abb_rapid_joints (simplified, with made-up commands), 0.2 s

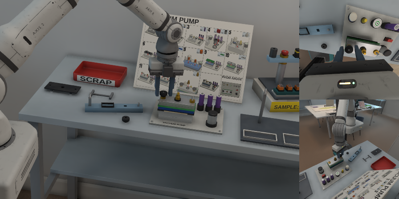R joints 50 44 86 0 50 118, 455 -473 103, 1 -1 -100, 20 -98 1, 34. Torso joints 480. Base. Camera -1063 -479 863, 89 3 -46, 7 -99 7
MoveAbsJ [50.1,43.8,85.7,-0.1,50.0,118.3], v10, fine, tool0;
g_MoveTo 34.5;
Set_torso [479.7];
Set_base [0.0,0.0,0.0];

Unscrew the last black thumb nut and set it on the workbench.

MoveAbsJ [50.0,43.9,85.6,-0.4,50.1,146.8], v10, fine, tool0;
